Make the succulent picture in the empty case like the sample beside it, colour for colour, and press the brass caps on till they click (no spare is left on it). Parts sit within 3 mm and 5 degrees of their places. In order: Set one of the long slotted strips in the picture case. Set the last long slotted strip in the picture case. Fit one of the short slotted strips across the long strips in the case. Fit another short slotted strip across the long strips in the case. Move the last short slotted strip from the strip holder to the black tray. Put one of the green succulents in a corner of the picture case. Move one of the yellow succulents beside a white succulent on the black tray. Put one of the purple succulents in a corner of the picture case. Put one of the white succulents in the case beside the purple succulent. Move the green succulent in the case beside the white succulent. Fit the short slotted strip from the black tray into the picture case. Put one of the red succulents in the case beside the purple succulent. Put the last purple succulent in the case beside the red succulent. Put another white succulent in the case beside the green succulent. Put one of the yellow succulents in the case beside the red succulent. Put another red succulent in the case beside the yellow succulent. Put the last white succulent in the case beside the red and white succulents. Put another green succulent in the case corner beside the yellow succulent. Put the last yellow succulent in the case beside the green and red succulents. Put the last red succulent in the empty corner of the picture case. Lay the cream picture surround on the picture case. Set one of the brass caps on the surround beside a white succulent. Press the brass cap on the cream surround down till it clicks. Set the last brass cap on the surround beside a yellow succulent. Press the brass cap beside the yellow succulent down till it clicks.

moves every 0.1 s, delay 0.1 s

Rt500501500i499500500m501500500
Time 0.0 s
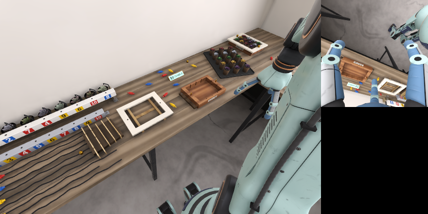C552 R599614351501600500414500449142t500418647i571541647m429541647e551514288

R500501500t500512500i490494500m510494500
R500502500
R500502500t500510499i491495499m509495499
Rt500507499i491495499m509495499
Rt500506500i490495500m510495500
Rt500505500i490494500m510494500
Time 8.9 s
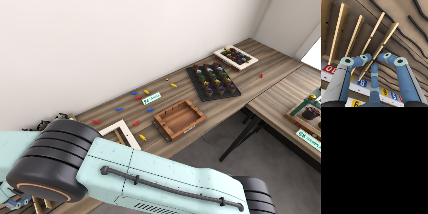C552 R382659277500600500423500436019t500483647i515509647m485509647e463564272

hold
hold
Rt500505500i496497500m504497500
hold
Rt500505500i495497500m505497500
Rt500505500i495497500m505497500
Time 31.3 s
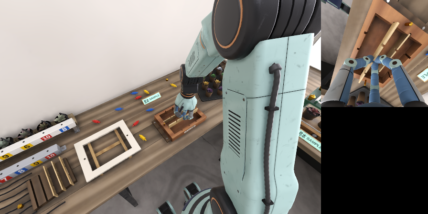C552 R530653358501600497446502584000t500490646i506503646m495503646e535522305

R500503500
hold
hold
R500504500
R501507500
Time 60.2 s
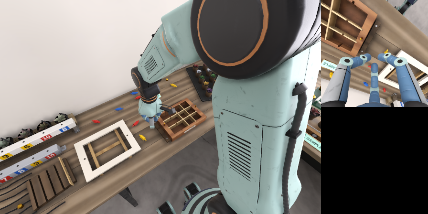C552 R490641342503600500419502442019t500482646i515509647m485509647e525518291

R453500475499499501500
R454500475499499501500
R453501474500498501500
R453501475
R452500474499499501500
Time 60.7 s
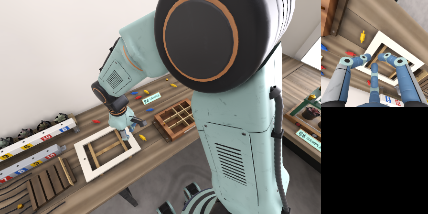C552 R464641328502600500420502439019t500482646i515509647m485509647e516520289

R453500475499499501500
R453500475500499501500
R453500475500498501500
R452500475
R452500474499499501500
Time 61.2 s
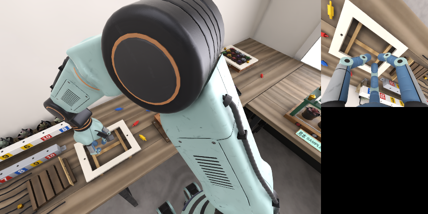C552 R438641314502600500422501438019t500482646i515509647m485509647e502526287

R453500475500499501500
R452500475500499501500
R455502476500499501500
R462511479
R473520486500499501500
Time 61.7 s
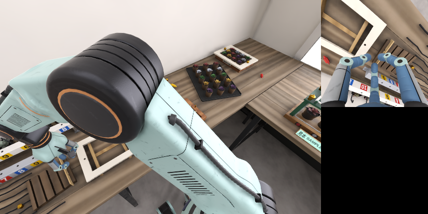C552 R412642300501600500423501436019t500482646i515509647m485509647e486536283

R486522493
R495518498
R500510500
hold
hold
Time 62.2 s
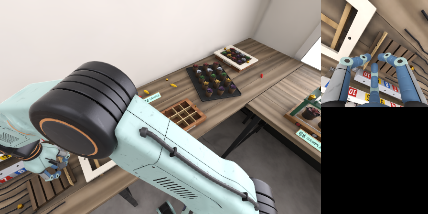C552 R405651296501600500424501436019t500482646i515509647m485509647e479544282

R500500500
hold
hold
R500504500
R500508500
R500513500
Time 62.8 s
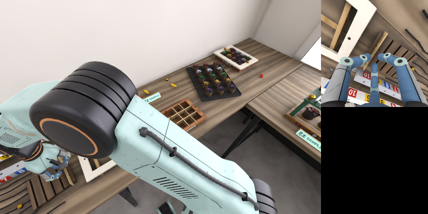C552 R405652296500600500424500436019t500482646i515509647m485509647e479544282

R500515500
R500514500
R500509500
R500505500
hold
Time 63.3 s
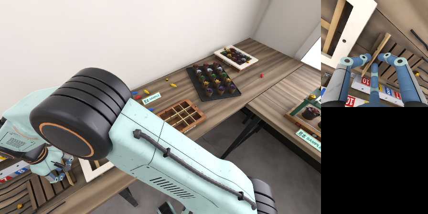C552 R405658296500600500424500436019t500482646i515509647m485509647e477547283

R500500500
hold
Rt500504501i495497500m505497500
hold
Rt500505500i495497500m505497500
Rt500506500i495497500m505497500
Rt500506500i495497500m505497500
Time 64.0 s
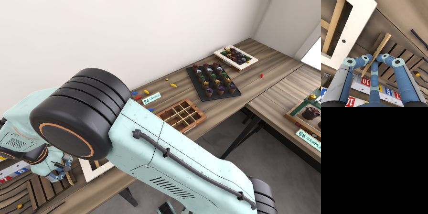C552 R405658296500600500424500436010t500486647i511506647m490506647e476547283

Rt500500499i494496499m501499499
Rt500506497i493495496m507495496
Rt500515491i484489488m517489488
Rt500524486i477485480m525485480
Rt500525484i475484477m526484477
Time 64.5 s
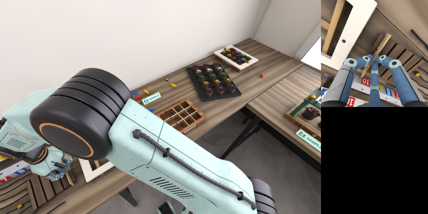C552 R405658296500600500424500436001t500489647i506504647m494504646e476547283

R500499500t500524485i475484478m526484478
R500492500i475484477
R500482500
R500468500
R504459502
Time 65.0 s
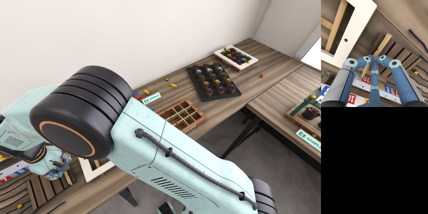C552 R405655296500600500424500436000t500490646i505504646m495504646e478545282

R519463509
R534475518
R545487524500501499500
R549496526500502499500
R550500526500502499500
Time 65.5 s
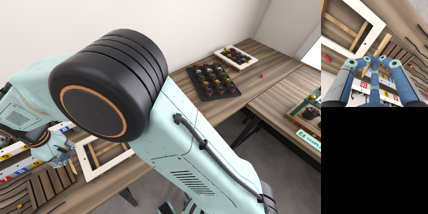C552 R418639303500600500423500436000t500490646i505504646m495504646e491532284

R549500526
R551500526500502499500
R549500525
R550500526501502499500
R549500526
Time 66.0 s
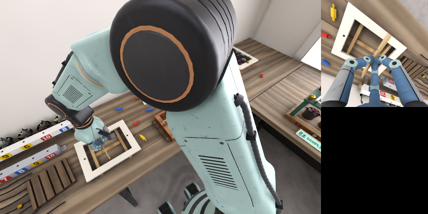C552 R445639317500600500421500438000t500490646i505504646m495504646e507523287

R549500526501501499500
R550500526501502499500
R549500526
R549500526500501499500
R549500527501502499500
